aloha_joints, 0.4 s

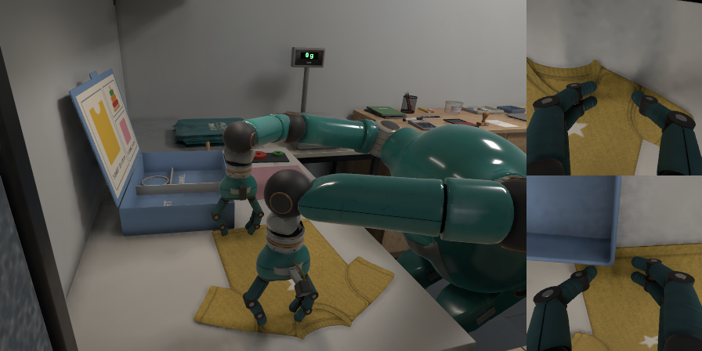R joints 132 37 -73 61 94 -98 -130, 638 -27 785, 1 0 -100, -100 -6 -1, 46, tips 0 -33 146, 12 31 147, -12 31 147. L joints 146 70 -106 81 -67 83 40, 617 256 787, -1 0 -100, 100 5 0, 47, tips 0 32 145, 12 -31 147, -12 -31 147. Torso joints 223. Base. Camera 777 671 1243, -25 -88 -40, -97 26 4
[2.541, 1.223, -1.856, 1.418, -1.174, 1.457, 0.689, 0.37, 0.000, 0.032, 0.145, 0.012, -0.031, 0.147, -0.012, -0.031, 0.147, 2.297, 0.643, -1.269, 1.067, 1.632, -1.710, -2.264, 0.37, 0.000, -0.033, 0.146, 0.012, 0.031, 0.147, -0.012, 0.031, 0.147, 0.223, 0.000, 0.000, 0.000]

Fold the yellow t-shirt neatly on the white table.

[2.536, 1.224, -1.856, 1.421, -1.177, 1.450, 0.691, 0.37, 0.000, 0.032, 0.146, 0.012, -0.031, 0.147, -0.012, -0.031, 0.147, 2.291, 0.644, -1.269, 1.071, 1.630, -1.706, -2.263, 0.37, 0.000, -0.032, 0.146, 0.012, 0.031, 0.147, -0.012, 0.031, 0.147, 0.223, 0.000, 0.000, 0.000]
